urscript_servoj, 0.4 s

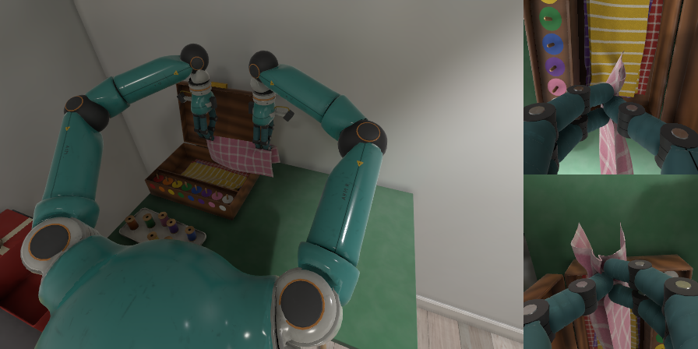R joints 137 47 -74 77 -72 104 71, 549 -56 1007, 1 0 -100, -99 14 -1, 0, tips 0 -7 142, 12 3 144, -12 5 144. L joints 137 57 -77 79 -72 104 46, 564 132 1010, 2 0 -100, 99 -15 2, 0, tips 0 3 145, 12 -6 146, -12 -8 147. Torso joints 335. Base. Camera -76 -214 1479, 71 20 -68, 24 -97 -3
servoj([2.3992, 0.8230, -1.2996, 1.3368, -1.2602, 1.8103, 1.2360]) # right
rq_move(255) # right
set_thumb([0.000, -0.007, 0.142]) # right
set_index([0.012, 0.003, 0.144]) # right
set_middle([-0.012, 0.005, 0.144]) # right
servoj([2.3890, 0.9959, -1.3390, 1.3824, -1.2530, 1.8107, 0.8097]) # left
rq_move(255) # left
set_thumb([0.000, 0.003, 0.145]) # left
set_index([0.012, -0.006, 0.146]) # left
set_middle([-0.012, -0.008, 0.147]) # left
set_torso([0.335])
set_base([0.000, 0.000, 0.0000])

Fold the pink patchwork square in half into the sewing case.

servoj([2.4363, 0.6144, -1.3133, 1.0955, -1.2829, 1.8131, 1.2052]) # right
set_thumb([0.000, 0.012, 0.131]) # right
set_index([0.012, -0.013, 0.136]) # right
set_middle([-0.012, -0.008, 0.137]) # right
servoj([2.3647, 1.0790, -1.3532, 1.3033, -1.2806, 1.8412, 0.6422]) # left
set_thumb([0.000, -0.024, 0.128]) # left
set_index([0.012, 0.015, 0.135]) # left
set_middle([-0.012, 0.014, 0.135]) # left
set_base([0.000, 0.000, -0.0001])
